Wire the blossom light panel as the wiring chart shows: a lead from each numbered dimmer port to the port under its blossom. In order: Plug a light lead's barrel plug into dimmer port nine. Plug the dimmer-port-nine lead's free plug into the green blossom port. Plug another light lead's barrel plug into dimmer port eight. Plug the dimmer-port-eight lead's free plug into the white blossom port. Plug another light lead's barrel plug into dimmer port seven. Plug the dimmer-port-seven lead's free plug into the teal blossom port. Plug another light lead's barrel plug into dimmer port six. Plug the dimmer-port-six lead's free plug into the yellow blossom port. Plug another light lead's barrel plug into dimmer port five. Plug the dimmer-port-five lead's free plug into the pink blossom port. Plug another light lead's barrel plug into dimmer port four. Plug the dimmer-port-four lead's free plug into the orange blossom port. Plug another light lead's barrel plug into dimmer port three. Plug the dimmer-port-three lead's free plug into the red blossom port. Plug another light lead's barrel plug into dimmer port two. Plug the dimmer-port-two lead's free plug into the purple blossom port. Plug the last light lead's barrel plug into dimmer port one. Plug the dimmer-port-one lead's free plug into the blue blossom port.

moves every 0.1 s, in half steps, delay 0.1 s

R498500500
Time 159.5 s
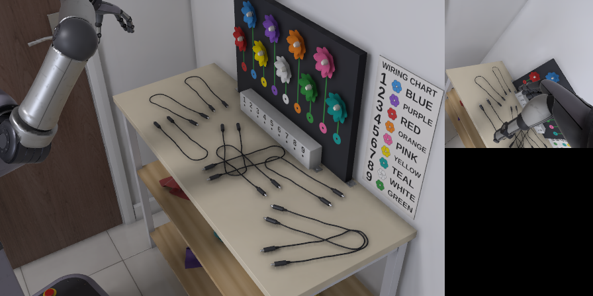C538 R411668596500600500572500569081t513490603i518589604m503590605r489590602e413627505

B503497497
B512490488
B523480477
R510502501 B533471467
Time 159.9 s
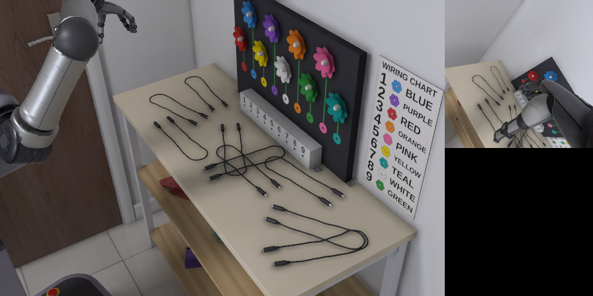C538 R418667593501600500574500567081t513490603i518589604m503590605r489590602e419627503

B540464460
B544461456
B544460455
B541462458
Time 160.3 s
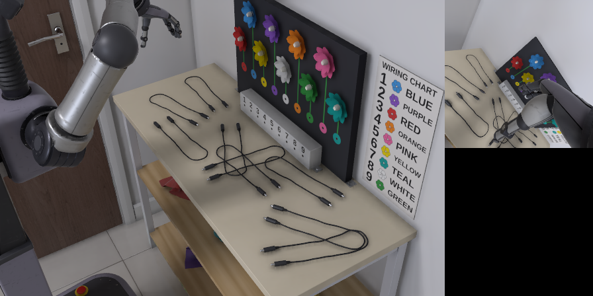C538 R454668582500600500582500557081t513490603i518589604m503590605r489590602e442627493

B536468463
B528476472
B517485482
hold
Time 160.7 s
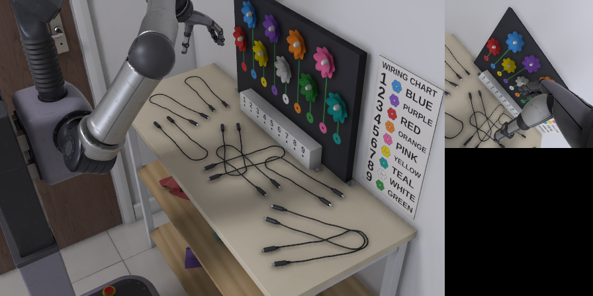C538 R476668572499600500587500550081t513490603i518589604m503590605r489590602e456627484

hold
hold
hold
hold
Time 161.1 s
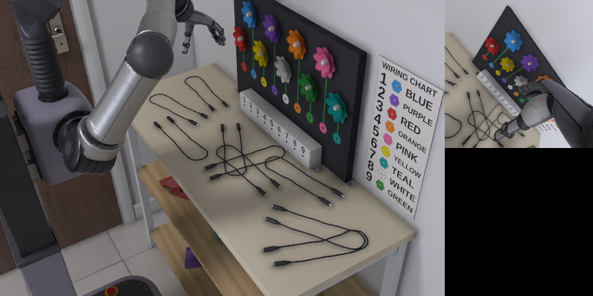C538 R475668572500600500587500550081t513490603i518589604m503590605r489590602e456627483

hold
hold
hold
hold
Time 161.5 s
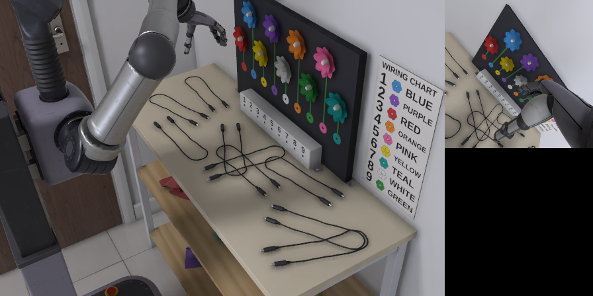C538 R475668571500600500587500550081t513490603i518589604m503590605r489590602e456627483

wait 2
Ri499500500m500492500r500497501
Ri497500500m500471494r500480499
Ri496500500m501454476r501451484
Ri496500500m502459464r502450462
Rm502478468r502469458
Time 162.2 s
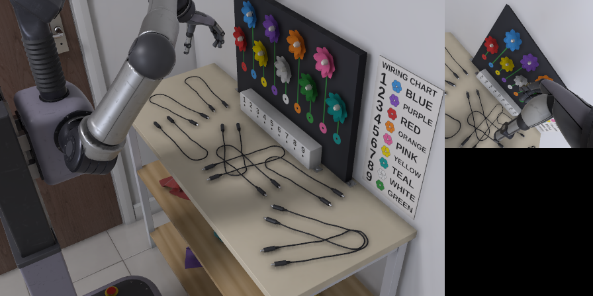C538 R475668571500600500587500550067t513490603i514589604m503550590r490552595e456627483

hold
Rm500498494
Rm500499495r500500495
R498502500t500505501i500492500
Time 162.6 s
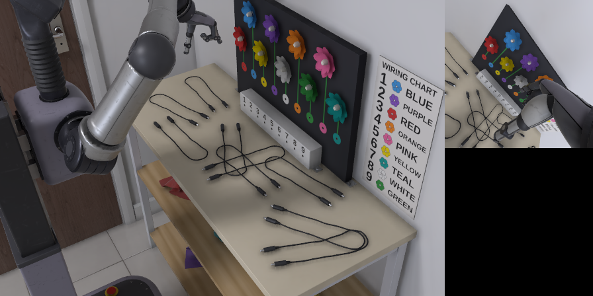C538 R475668571500600500587500550061t513489603i513589604m505537566r491533559e456627483

R500512500498502498500t500510499i500485492
R500526498494504497500t500512495i500485489
R501544496489506493500t500513488i500489488
R501560494485508492500t500511488i501490494
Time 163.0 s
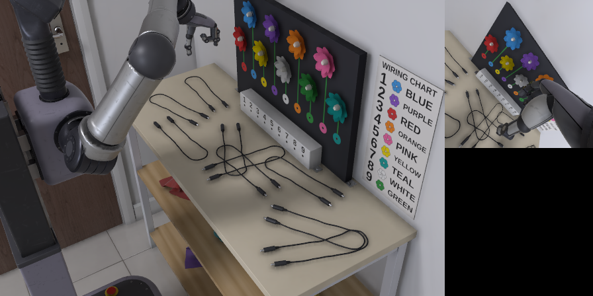C538 R476671571501600498588500548040t513501601i513572596m505536562r491534556e456627485

R503580492481512490500t500511492i501490498
R505596489476514489500t501511496i501495499
R506612487472518486500t501510499i501495500
R506620487468518486500t501503499i501495500
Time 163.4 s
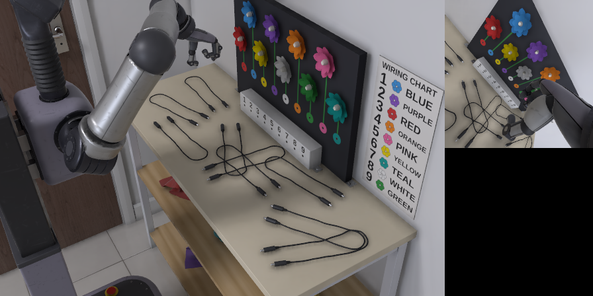C538 R477685569506599486591500542021t513516591i514562591m505536562r491534556e455627492

R506626487466518486500i500496500
R506626487466518488500t500499500
R506628485466518488500t500503500
R506624485468518488500t500504500
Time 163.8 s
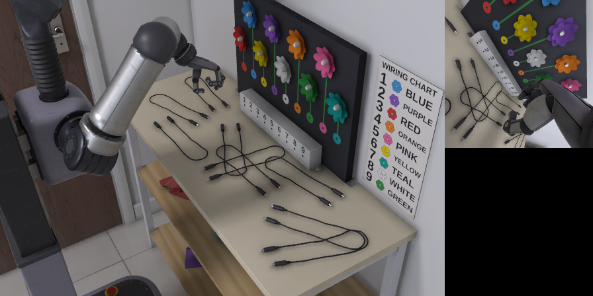C538 R478707566511593465595501531017t514518590i514558592m505536562r491534556e456632508

R506616487470518490500t500502499i501497499r500500499
R504602487473516492500t500499500i500499500
R505586489477512495500t500501500i500498500
R503568492481510496500i499501500
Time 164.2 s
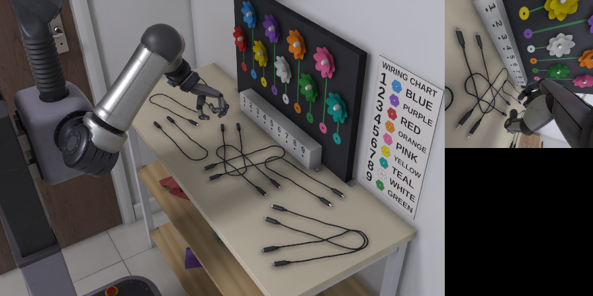C538 R480726563511584448598500521014t514520590i515556591m505536562r491534555e456642522

R501548494488506498500i500501500
R499532496492504497500
R500516498
hold
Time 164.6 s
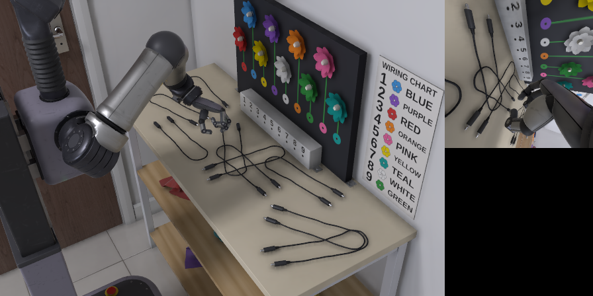C538 R480735562510580441598500517012t514522590i514557591m505536562r491534555e456648527

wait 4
R498498500
hold
hold
R498498500
hold
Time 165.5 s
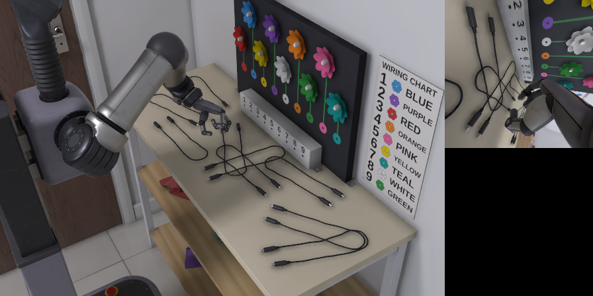C538 R480735561511580441598500517012t514522590i514557591m505536562r491534555e456648527

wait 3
R503498492500496500500e497490494
R508498481500488500500
R518498467500480500500
R524498454500470500500
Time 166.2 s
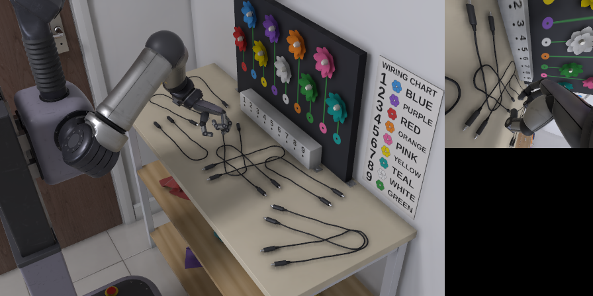C538 R482735559514580441597500523012t514522590i514557591m505536562r491534555e456646525

R532500441500462500500
R539498428500452500500
R545498415500444500500
R550498407500440500500
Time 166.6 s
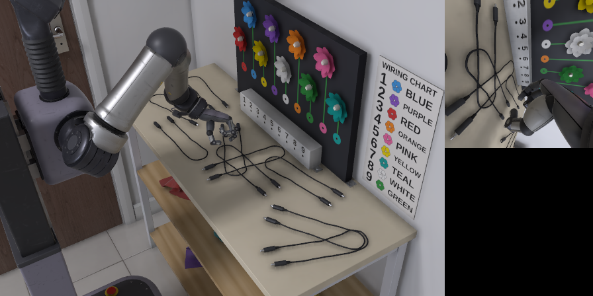C538 R489735548529580447588499548012t514522590i514557591m505536562r491534555e459639514

R552500402500436500500
R552500402500436500500
R552500402500434500500e522490348
R552498402500434500500e515504328
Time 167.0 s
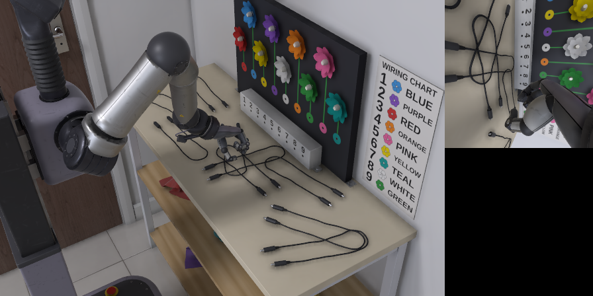C538 R500735531547580462563499578012t514522590i514557591m505536562r491534555e463634492

R552498402500434500500e501518314
R550498405500436500500e485532312
R547500411498440498500e470544324
R542500420498444498500e463556344
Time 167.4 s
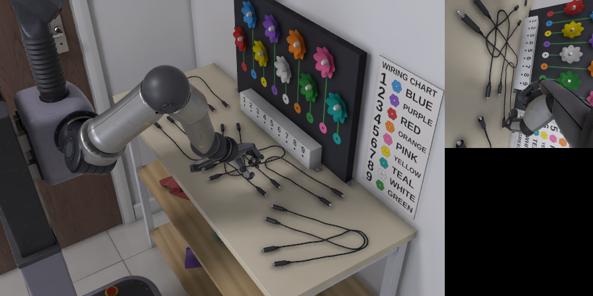C538 R509735515557580483529499596012t514522590i514557591m505536562r491534555e461638459

R535500433498454498500
R529500446500462500500
R521500463500472500500e478538438
R515500474500482500500e488520469
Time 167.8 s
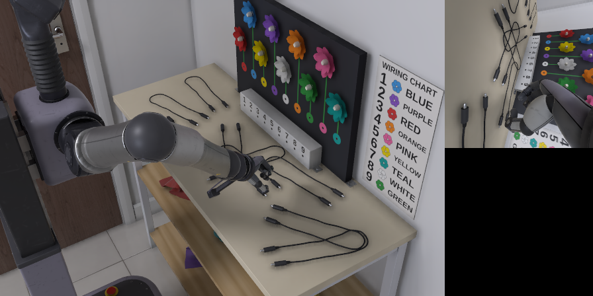C538 R515735505560580498504499600012t514522590i514557591m505536562r491534555e456648440

R508500485498490500500e495504493
Re498500498
hold
hold
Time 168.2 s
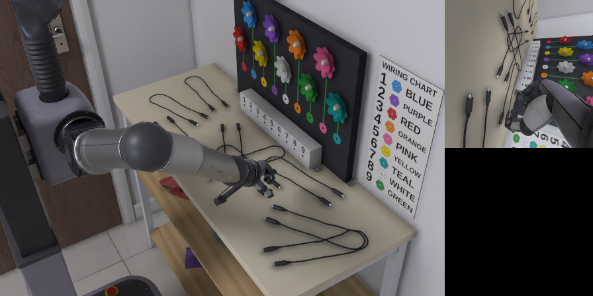C538 R516735503560580500500500600012t514522590i514557591m505536562r491534555e455648439

hold
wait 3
R499500504
hold
hold
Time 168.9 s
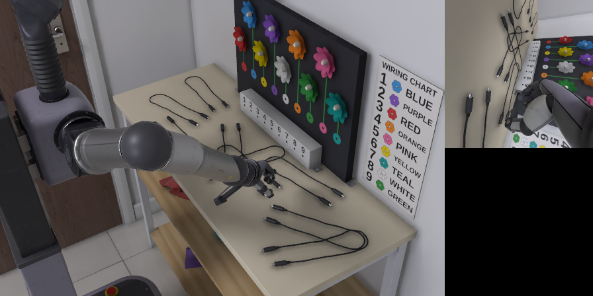C538 R516735503560580500500500600012t514522590i514557591m505536562r491534555e455648440

R498498502
hold
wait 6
R506498503500506500500
R517500506500512500500
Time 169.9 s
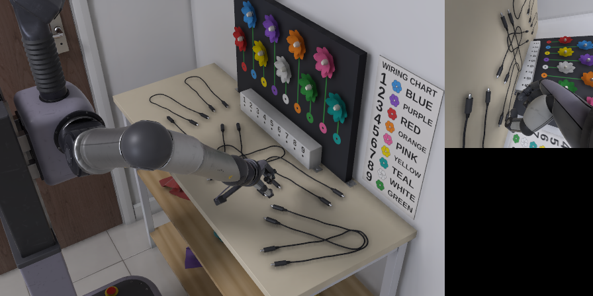C538 R516735503560580500501500600012t514522590i514557591m505536562r491534555e455647440

R532500510500522500500
R544502514502532498500e535464582
R559500518502542498500e543462607
R569502521501550496500e543468627
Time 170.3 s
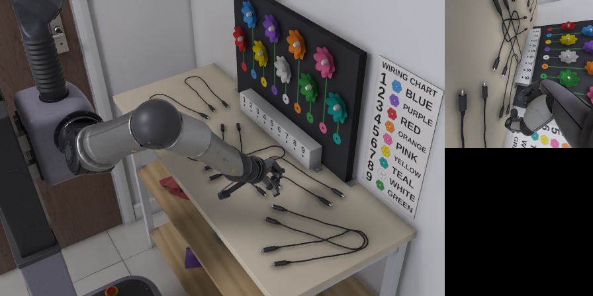C538 R523735504560580490518499598012t514522590i514557591m505536562r491534555e461641454

R582502523501558496500e542476652
R588502525501562496500e536490667
R595502528501566494500e528504678
R593504528501566494500e518522679
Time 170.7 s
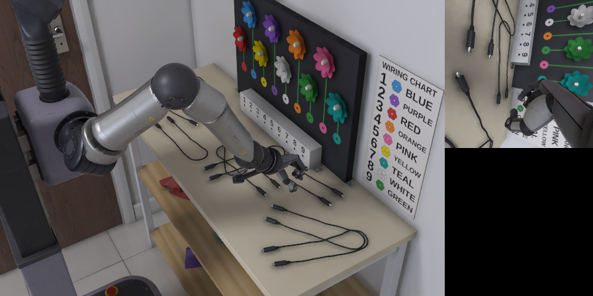C538 R538736507554579470552498586012t514522590i514557591m505536562r491534555e468639481

R580512526501558494500e512542662
R563524522501546494500
R541538517501530496500
R523548509502518498500
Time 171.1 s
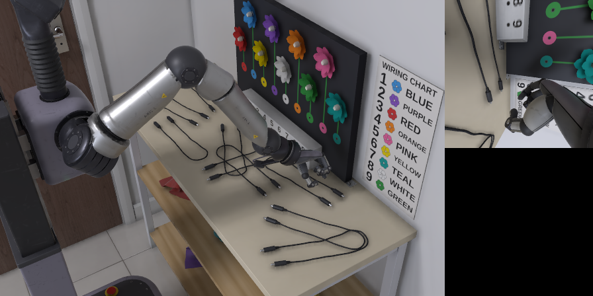C538 R550740511545578456574495567012t514522590i514557591m505536562r491534555e470647505

R510546503
R502536500500504498500
R498520500
R498508500
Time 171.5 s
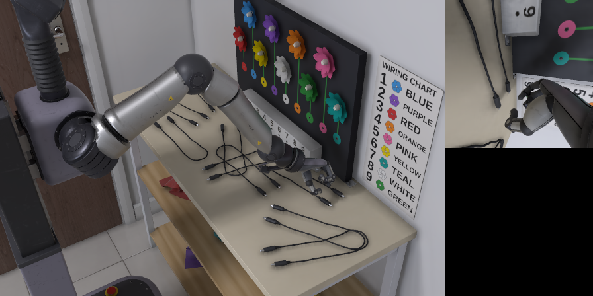C538 R552747511543578454577495564012t514522590i514557591m505536562r491534555e472653509

R498500500
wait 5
R498496500
hold
hold
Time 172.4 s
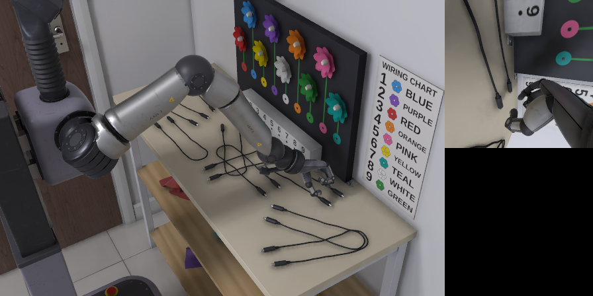C538 R552748511543578454577495564012t514522590i514557591m505536562r491534555e472653509

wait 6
R500514498500498500500
R502530498
R502540498
R502538500
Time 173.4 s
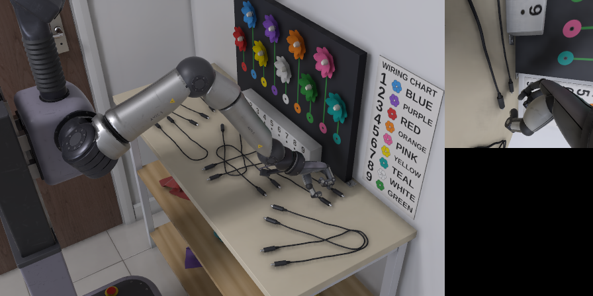C538 R552751511543578454577495564012t514522590i514557591m505536562r491534555e474656508

R498530500
R498522502
R496516501
R498512500
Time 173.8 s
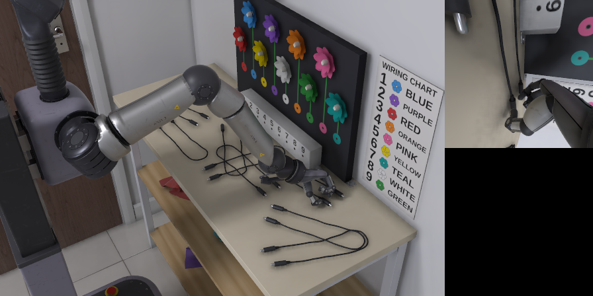C538 R552756511544578454576495564012t514522590i514557591m505536562r491534555e476660508

R498510500
hold
R498504502
hold
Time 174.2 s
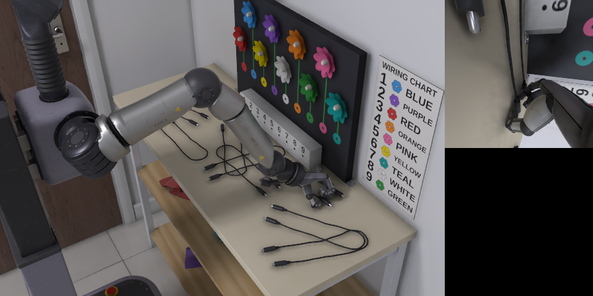C538 R552758511544578454576495564012t513522590i514557591m505536562r491534555e476661508

Rt502499501
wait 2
Rt502504501i500495500
R498502500
hold
Ri501495500
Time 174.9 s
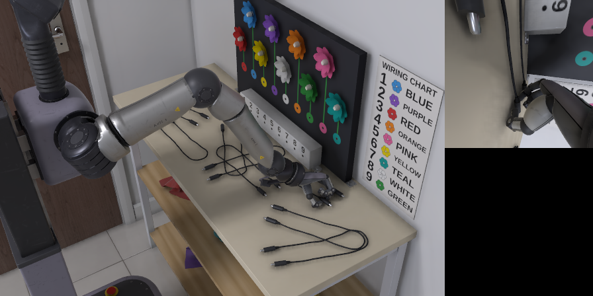C538 R552758511544578454576495564007t513525590i515553591m505536562r491534555e476661508

Rt502502500
Rt501502500i500495500
Rt501503500i500495500
Ri501495500
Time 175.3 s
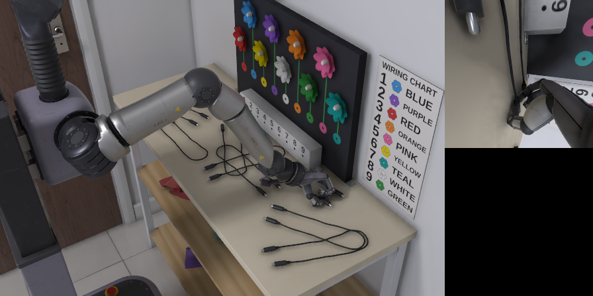C538 R552758511544577455576494564003t514527590i515549592m505536562r491534555e476661508

Rt501500500i500498499
Rt501504498i501495497m500501499r500500499
Rt502508496i502492495m500500497r500500497
Rt502509496i502491495
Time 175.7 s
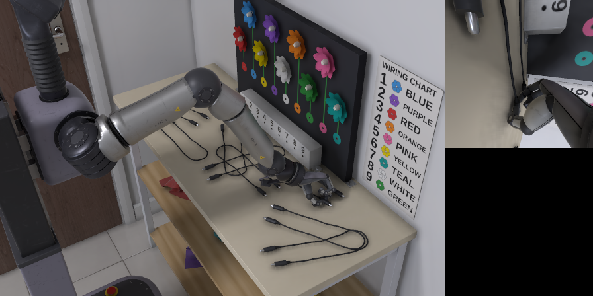C538 R552758511544578455576494564002t514528590i516548591m505537561r491534554e476661508

R498502500t502509496i502490495m500500497r500500498
Rm500500497r500500498
Rr500500498
Rt501509496m500500497r500500498
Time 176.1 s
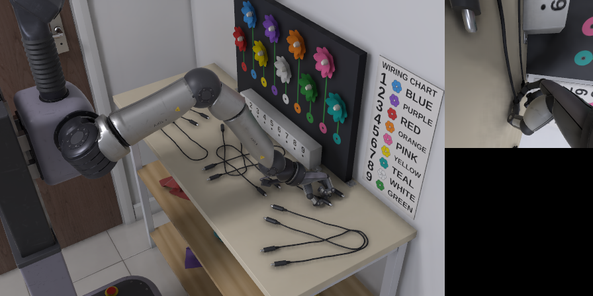C538 R553757511544577455577494564001t514528589i519547591m505536557r491534551e476661508

hold
Rm500500498r500501498
hold
Rt502509496m500501498r500501498
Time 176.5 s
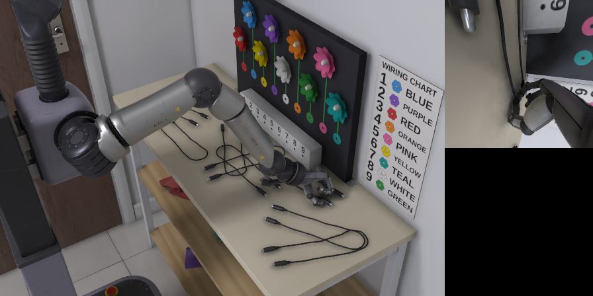C538 R553757511544577455577494564001t514528589i519547591m505536555r491534549e476661508

R496502501
R496496501
R496480501
R496458501t503509496r500501499
